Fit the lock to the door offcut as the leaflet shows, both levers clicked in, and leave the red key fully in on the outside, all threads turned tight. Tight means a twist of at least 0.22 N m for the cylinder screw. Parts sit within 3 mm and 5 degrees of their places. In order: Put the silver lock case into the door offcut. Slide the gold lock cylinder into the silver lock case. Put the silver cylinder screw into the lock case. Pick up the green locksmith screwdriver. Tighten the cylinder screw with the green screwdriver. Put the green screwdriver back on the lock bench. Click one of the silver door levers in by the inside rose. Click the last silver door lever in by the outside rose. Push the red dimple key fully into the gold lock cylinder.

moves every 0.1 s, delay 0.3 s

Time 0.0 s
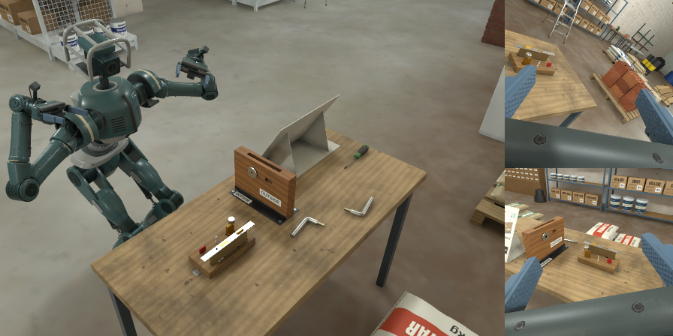C537 R355675562595507470473472408110e301735539 L445679643505506400409459493110e450738739

hold
R500499500 L500499500
R500495500e500495500 L500495500e500495500
R500490500e500490500 L500490500e500490500
R500485500e501485500 L500485500e500485500
R500481500e500481500 L500481500e500481500
R500477500e498477500 L500477500e501477499
R500476500e497476500 L500476500e501477498
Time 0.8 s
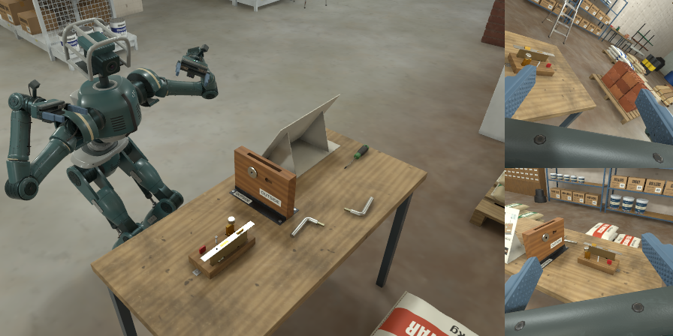C537 R355672562595507470473472408110e301731539 L445676643505506400409459493110e450734739

R500476500e497476500 L500476500e501477498
R500479500e500479500 L500479500e500479500
R500479500e500479500 L500479500e500479500
R500481500e501481500 L500480500e500480501
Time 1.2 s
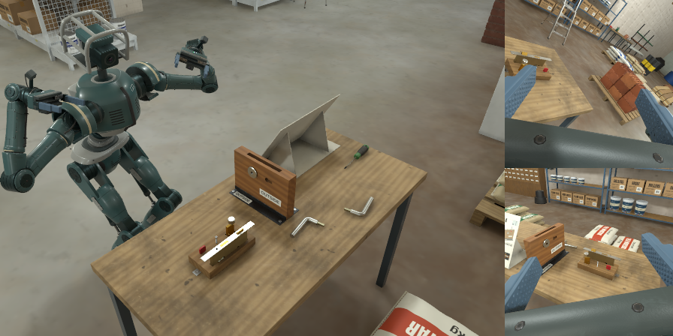C537 R355662562595507470473472408110e299720539 L445666643505506400409459493110e450724738

R500482500e501482500 L500482500e500481501
R500482500e500482500 L500482500e500482500
R500482500e500482500 L500482500e500482499
R500482500e500482500 L500481500e500482500
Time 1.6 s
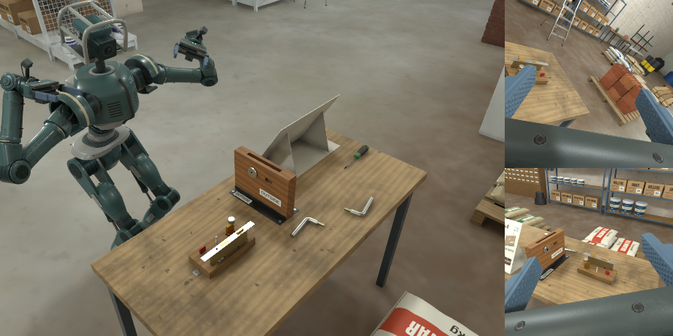C537 R355653562595507470473472408110e300712539 L445657643505506400409459493110e450715739

R500482500e500482500 L500482500e500482500
R500481500e500481500 L500482500e500482500
R500481500e500481500 L500482500e500482500
R500482500e500482500 L500481500e500482500
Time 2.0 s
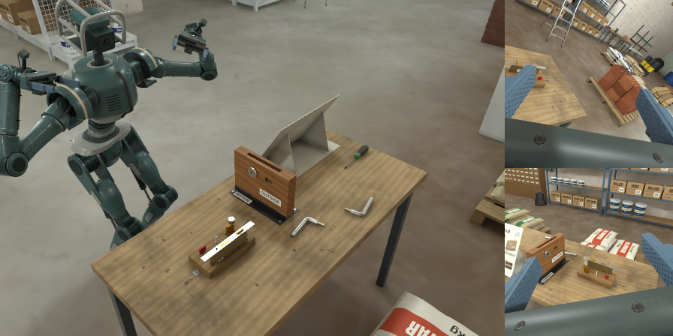C537 R355645562595507470473472408110e300704539 L445649643505506400409459493110e450707738

R500483500e501483500 L500482500e500482500
R500483500e501483500 L500482500e499482501
R500480500e500480500 L500481500e500480501
R500481500e500481500 L500481500e500481500
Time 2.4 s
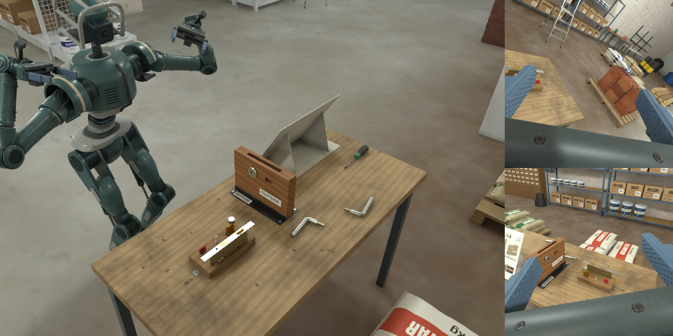C537 R355637562595507470473472408110e300696539 L445641643505506400409459493110e450699738

R500482500e500482500 L500482500e500483500
R500482500e500482500 L500481500e500482500
R500482500e500482500 L500482500e500482500
R500482500e500482500 L500483500e500483500
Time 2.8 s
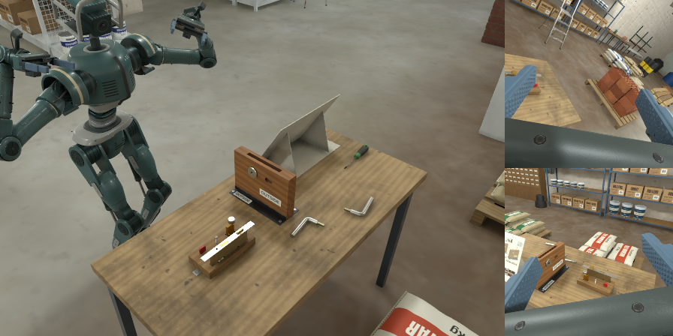C537 R355629562595507470473472408110e300688539 L445633643505506400409459493110e450691739

R500483500e501483500 L500483500e499483500
R500484500e503484500 L500484500e498483502
R500488500e505488500 L500488500e498486503
R500493500e503493500 L500493500e499492502
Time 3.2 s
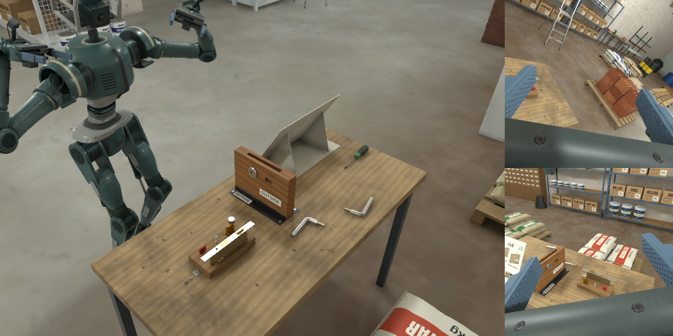C537 R355621562595507470473472408110e300680539 L445625643505506400409459493110e450683738

hold
R500499500
hold
hold
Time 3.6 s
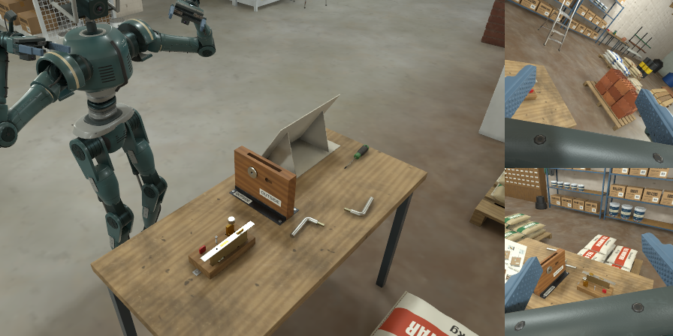C537 R355617562595507470473472408110e301677539 L445620643505506400409459493110e450679739

hold
B501501500
B505504500
B510508499
B514512499
B518516499
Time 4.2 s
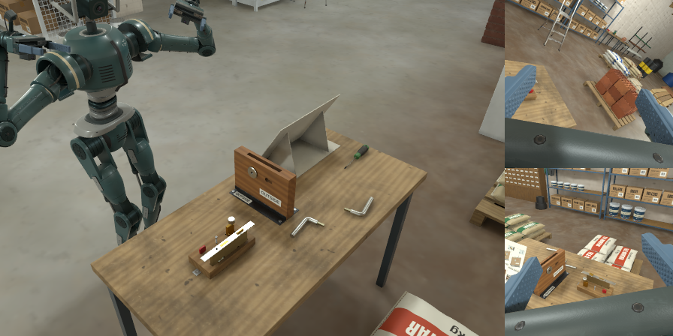C537 R355617562595507470473472408110e302676539 L445620643505506400409459493110e451679739

B523519499
B527522498
B530525498
B533528498
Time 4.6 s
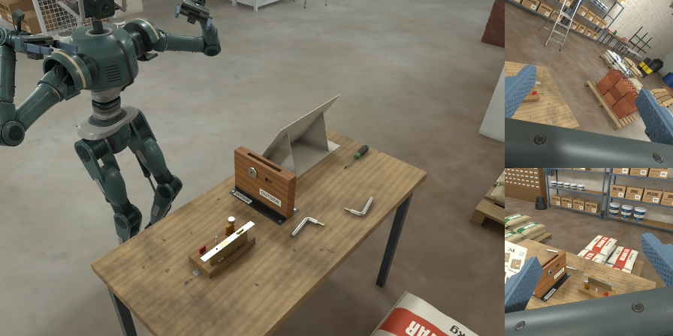C537 R363617564595507470473472408110e311676541 L453620644504506400409459494110e461679741

B536530498
B539533498
B542535498
B543536498
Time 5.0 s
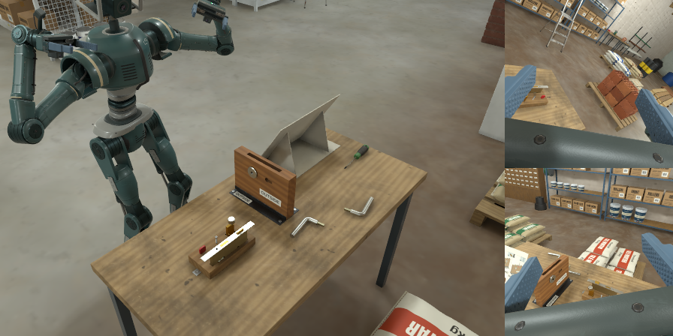C537 R380617567595507469472472408110e328676545 L470620647504506400409459494110e479679744

B545537497
L500500500 B546539497
B546539497
B546539498
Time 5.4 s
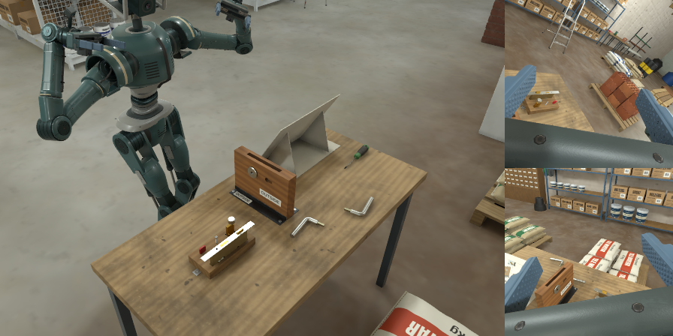C537 R403617572595507469472472408110e351676550 L494620651503506400409459495110e504679748

B546539498
B544537497
B543536497
B542535498
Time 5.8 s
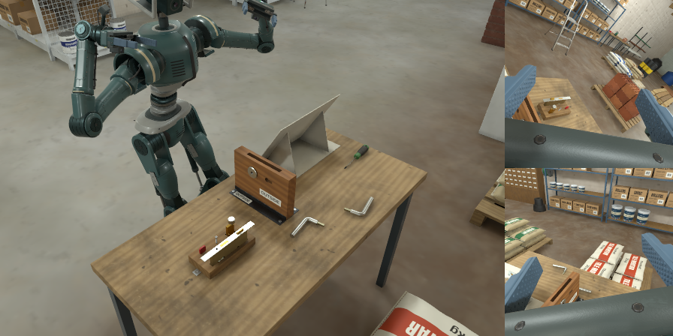C537 R428617577594507468471472408110e376676555 L520620655502506400409459495110e530679752

B540533498
B537531498
B534529498
B531526498
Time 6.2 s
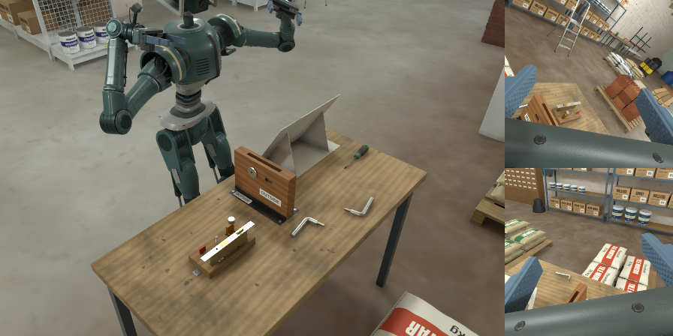C537 R451617581594507467470472409110e399676559 L543620658502506400409459496110e554679755

B528523498
B524520499
B520516499
B515513499
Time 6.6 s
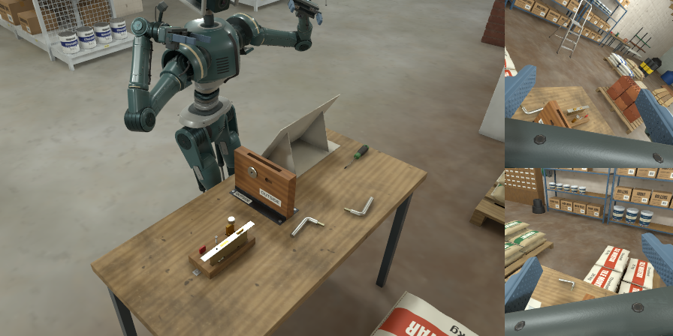C537 R469617584594507467470472409110e416676563 L562620661501506400409459497110e572679757

B510509499
B506505500
hold
hold
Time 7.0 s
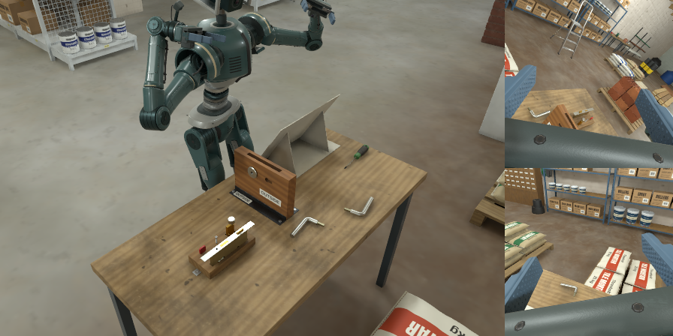C537 R479617585594507466470472409110e424676564 L572620662501506400409459497110e581679758

hold
hold
hold
hold
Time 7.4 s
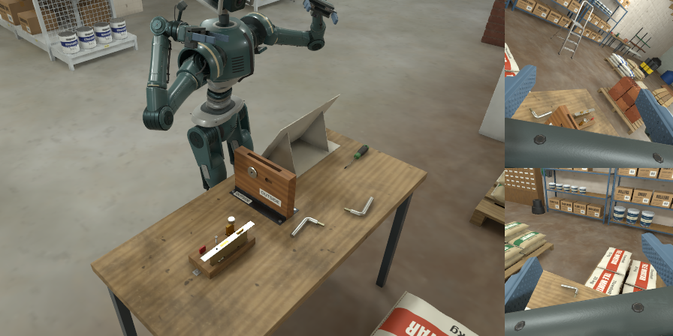C537 R480617585594507466470472409110e425676564 L573620662501506400409459497110e582679758

hold
R501507493503504500460
R502516484507508500460
R503523472510513501460
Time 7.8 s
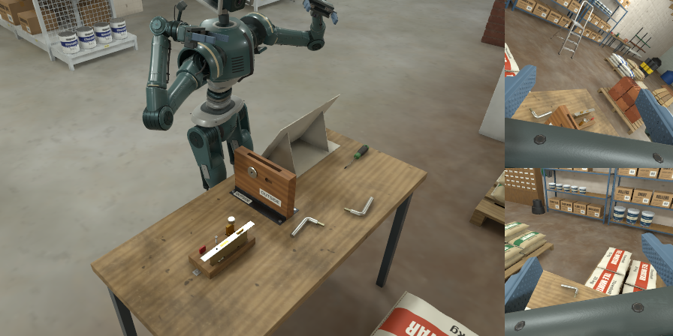C537 R480617585594507466470472409110e425676564 L573620662501506400409459497110e582679758

R505528461513516502460e503524506
R506531451516519502460e490525512
R506532446517521502466e484520514
R506531447517522502500
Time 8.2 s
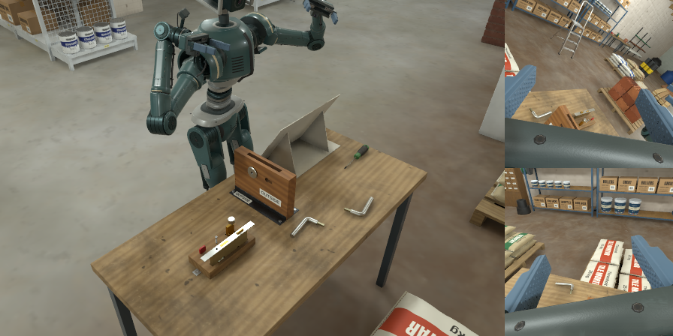C537 R482626574587514452454484412080e428684565 L573620662501506400409459497110e582679759

R507532449518523502500
R507533453518523503500
R506535456517522503500
R505537460517522502500
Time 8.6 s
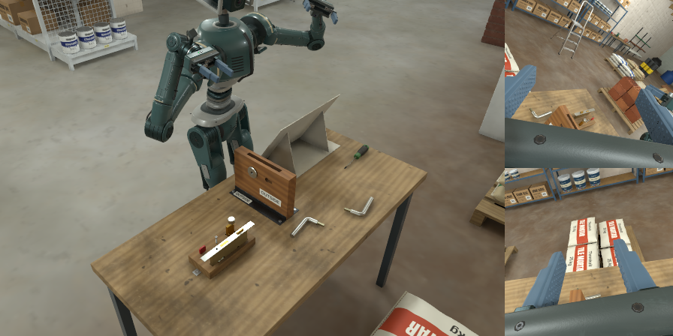C537 R485640551567532433429504430046e422690570 L573620662501506400409459497110e582679759

R505539462518522502500
R504540465517522502500
R504543467517523502500
R504546469518523502500
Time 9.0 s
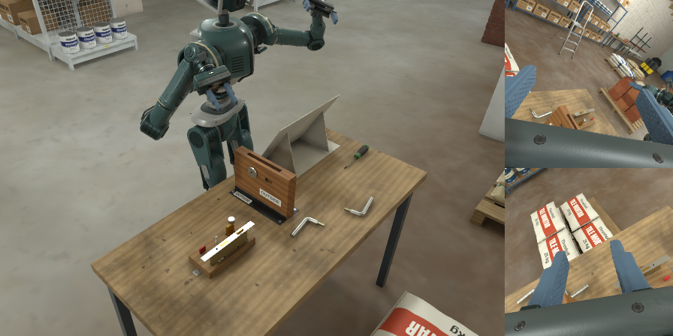C537 R487655534542553427410516460046e419686570 L573620662501506400409459497110e582679759

R503547471517522501500
R503545476515520501500e495461495
R502543479514518501500
R500543480514518501500e501422499
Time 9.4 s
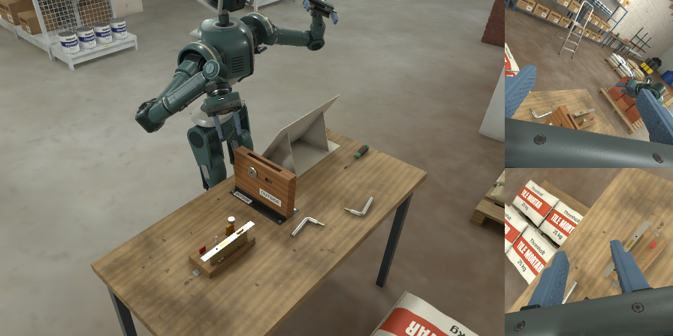C537 R489675520517572433402519497046e418676567 L573620662501506400409459497110e582679759

R498547480515519501500e519415500
R501550481515519500500e541431497
R502553480514520499500e555455494
R502557480514520500500e562477491
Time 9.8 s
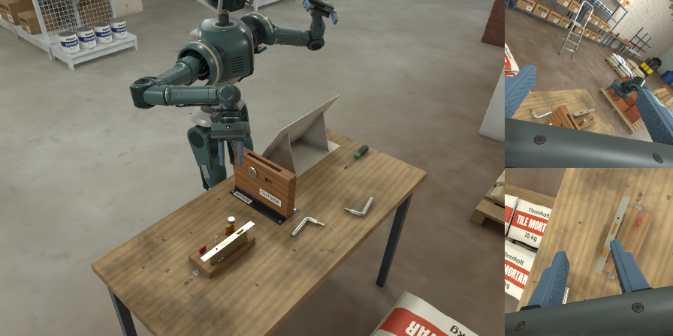C537 R489694511498585448405514527046e420646566 L573620662501506400409459497110e582679759

R502558481512518499500e557504488
R501559482510516499500
R499555485508513499500
R499550489507510499500e535531493
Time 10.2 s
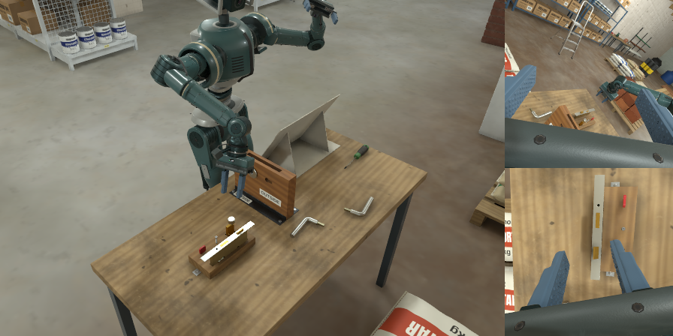C537 R490718503485594469417505556046e444635563 L573620662501506400409459497110e582679759

R499536493504506499500e539513500
R499518496e544494507
R500503496e531491508
R500498497
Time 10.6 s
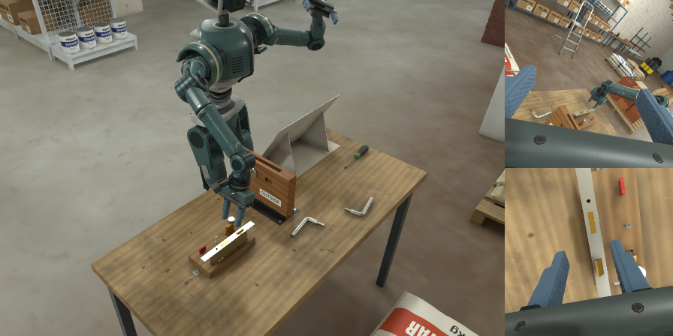C537 R489740498482597482427499568046e461647560 L573620662501506400409459497110e582679759

hold
hold
hold
R499499500
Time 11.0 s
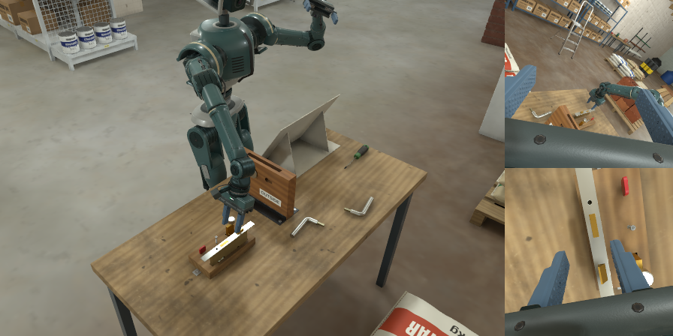C537 R489740497482597481427500568046e469644562 L573620662501506400409459497110e582679758

R496496498499501500500
R491491494
R486485491498501500500
R480481488498502501500e481492499
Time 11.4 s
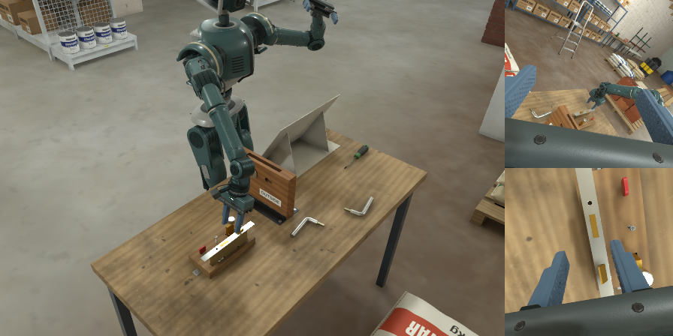C537 R488740497482596481427500568046e469644562 L573620662501506400409459497110e582679758

R475478487498502501500e476492498
R470476486498503501500e473492499
R465474487498504501500e470492500
R461475488498504501500e467493501
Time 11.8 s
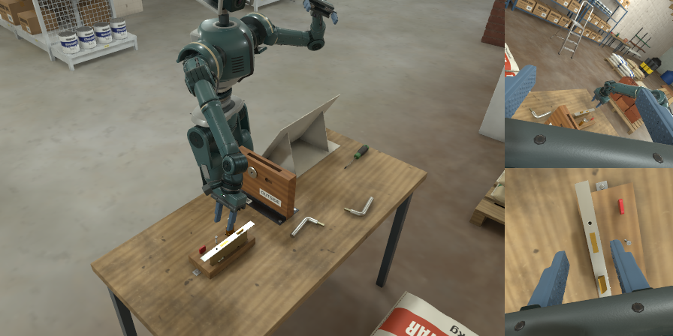C537 R480732492481596478429502570046e461640561 L573620662501506400409459497110e582679759

R458478490498504501500e465496502
R455482493499504501500e463499503
R454486496500505501500e460505504
R455491499500505501500e461509504
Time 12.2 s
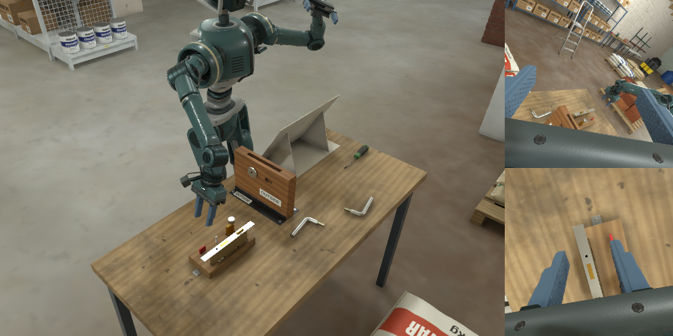C537 R464721487479595477433503574046e447637562 L573620662501506400409459497110e582679759

R458498502501505501500e463515505
R463505505502504501500e467519505
R468511507503503500500e470525504
R476515508503503500500e474529505
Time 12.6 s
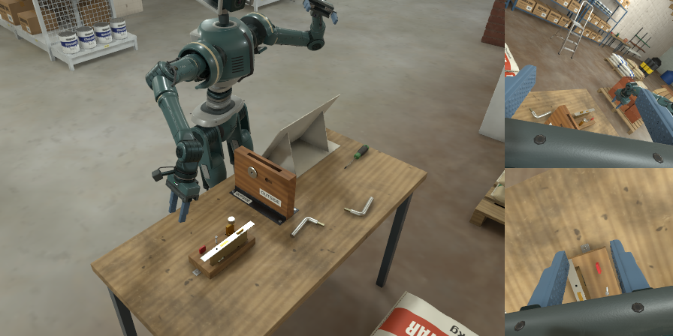C537 R444717486477595479438502579046e430641564 L573620662501506400409459497110e582679759

R484520510504502500500e481532503
R493522510504501500500e486533504
R502522509503500500500e491535503
R510523509503499499500e497536502 Le500500501
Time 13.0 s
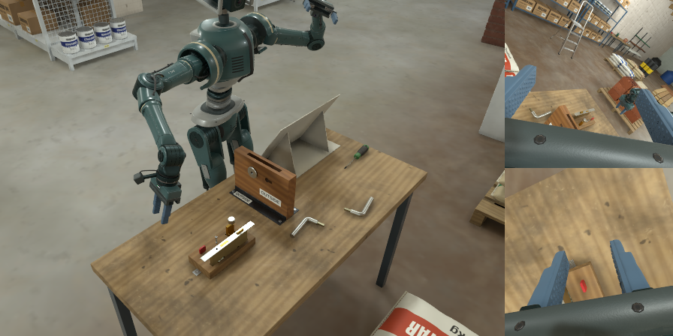C537 R433724490476596485441498581046e419653566 L573620662501506400409459497110e582679759

R517521507503498499500e504535500
R523518506503497499500
R527514505502497499500
R529511504501497499500
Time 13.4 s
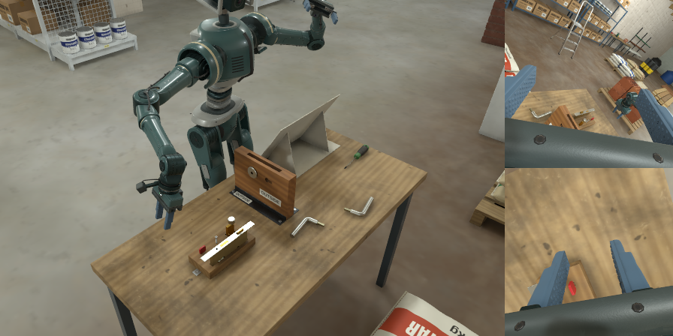C537 R437733494478597489440495580046e417669566 L573620662501506400409459497110e582679759

R531507503500497500500
R530504502500497500500e518521498
R528502501500497499500e518518498
R524500501500498499500e516513498
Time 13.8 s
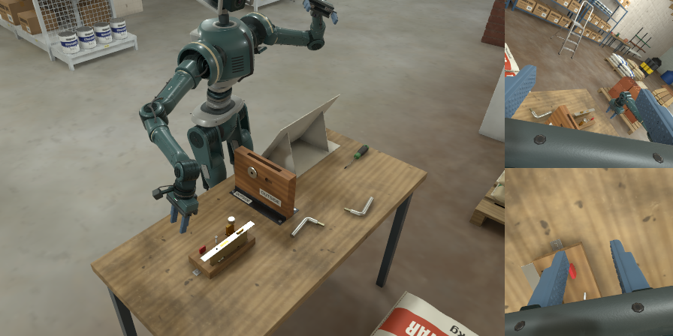C537 R449738495479597490437494577046e423679566 L573620662501506400409459497110e582679759

R521498501499498500500e513509498
R517498501499498500500
R511498500
R506500500
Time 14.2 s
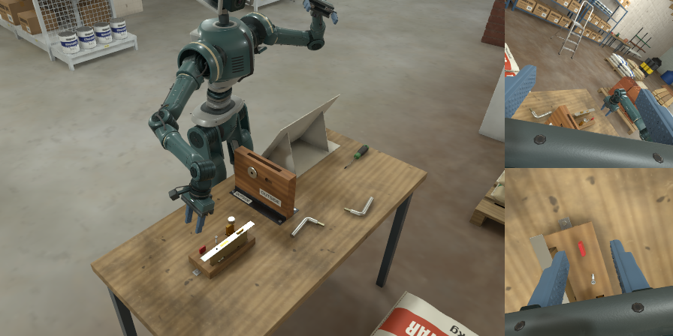C537 R460738496480597489434495575046e430685565 L573620662501506400409459497110e582679759

hold
hold
hold
hold
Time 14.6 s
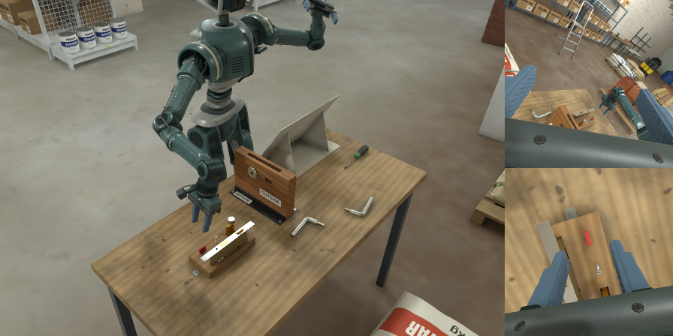C537 R463738496480597489433495574046e432686565 L573620662501506400409459497110e582679759

R511500501499499500500
R524500502498497500500
R537498504498496499500
R545497504497496499500
R546500504497496500500
R539505503497496500500
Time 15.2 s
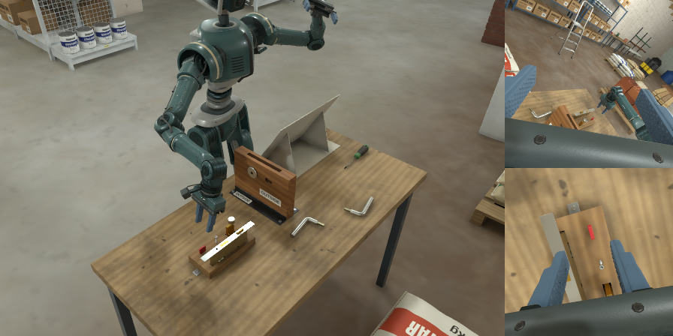C537 R470738497481597487431496572046e437688564 L573620662501506400409459497110e582679759

R524511500
R509514498
R502510498
hold
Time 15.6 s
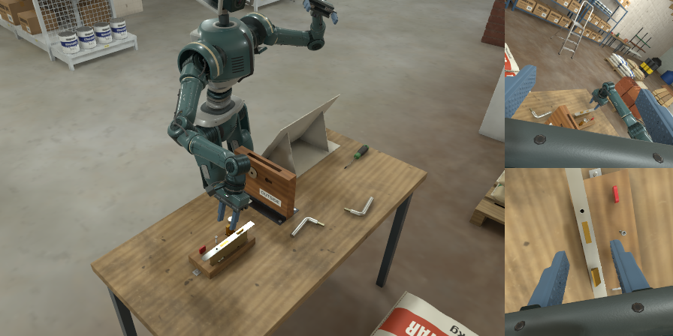C537 R488738498482597481427500568046e448691564 L573620662501506400409459497110e582679759

hold
hold
R498510503
R496520505501501499500
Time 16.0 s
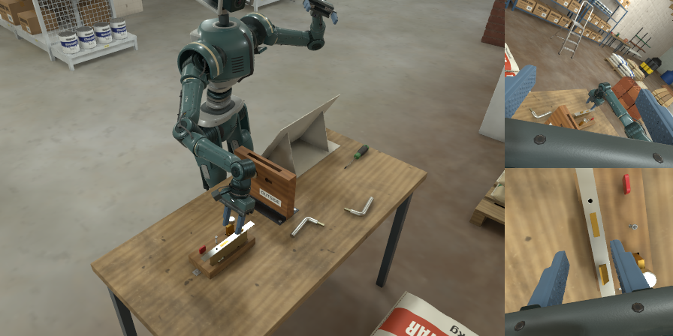C537 R489742497482597481427500568046e449692564 L573620662501506400409459497110e582679759

R495526505
R495526503501501500500
R495524500
R496518498
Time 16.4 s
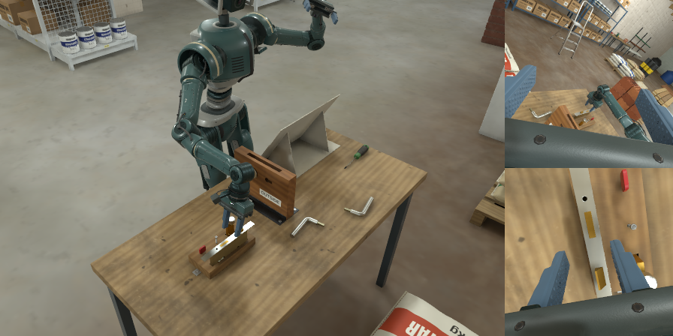C537 R488749499483597482428500569046e447694565 L573620662501506400409459497110e582679759

R498510498
hold
hold
hold
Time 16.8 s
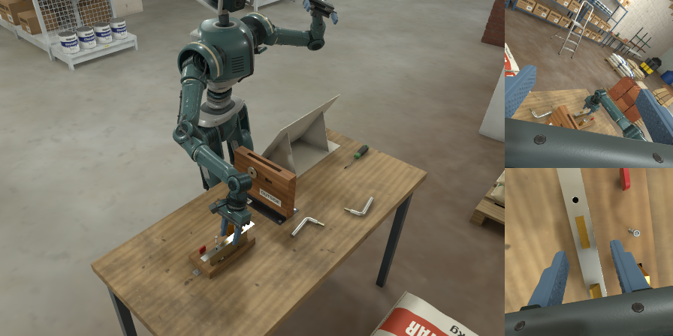C537 R486757499482597483428499570046e449696566 L573620662501506400409459497110e582679759

R500500500500500500460
R500500500500500500460
R500500500500500500460
R500500500500500500463
hold
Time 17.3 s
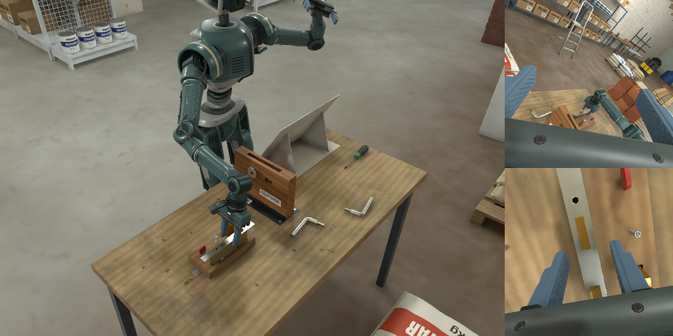C537 R486757499482597483428499570037e449696566 L573620662501506400409459497110e582679759

hold
hold
hold
R500494500 L499505496501500499500
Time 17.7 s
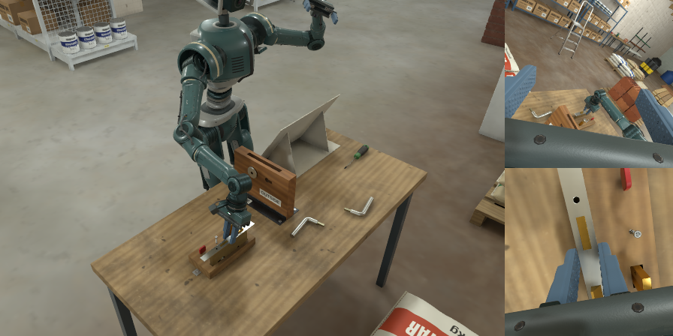C537 R486757499482597483428499570022e449696566 L573620662501506400409459497110e582679759

R500484500 L497515489502501498500
R500473500 L494526481503502496500
R500469501 L492536474505502495500
R503464504499497500500e493493498 L490543468506502494500
R508460509499493500500e491492498 L489547465506502493500
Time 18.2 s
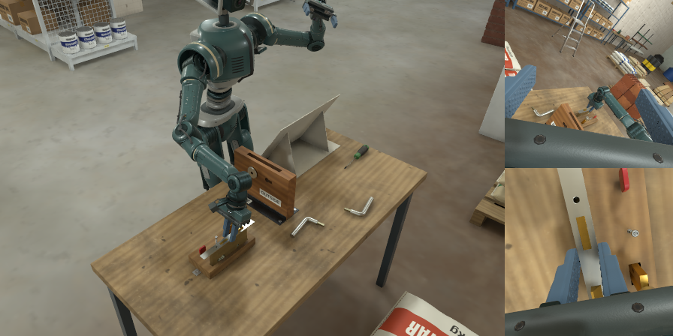C537 R486751499482597483428499569022e447695565 L572626657499509400407462497110e582682757

R513458516498486500500 L490547465506502493500
R517457523498479500500 L490548465507502493500
R519460527498475499500 L490547466507502493500
R519464529499473498500 L489548465507502492500
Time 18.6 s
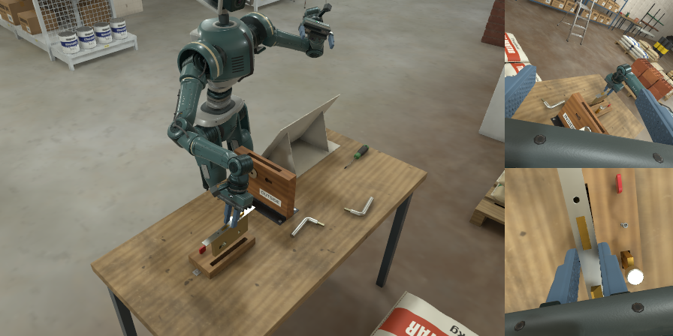C537 R489735502484597479420500561022e442691564 L567646642498518402404472497110e582688750

R518468530500473498500 L490547465506502492500
R517471531500473498500 L490547465506502493500
R517472533500472498500 L490548465507502493500
R517474534500473498500 L490547466507502493500
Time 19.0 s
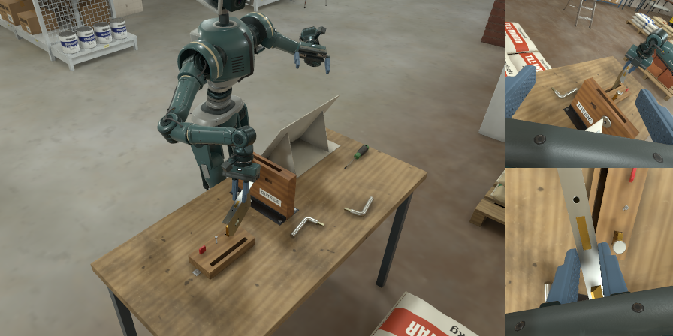C537 R497720514496596473404503526022e435686564 L563666627498528404401484498110e580696739

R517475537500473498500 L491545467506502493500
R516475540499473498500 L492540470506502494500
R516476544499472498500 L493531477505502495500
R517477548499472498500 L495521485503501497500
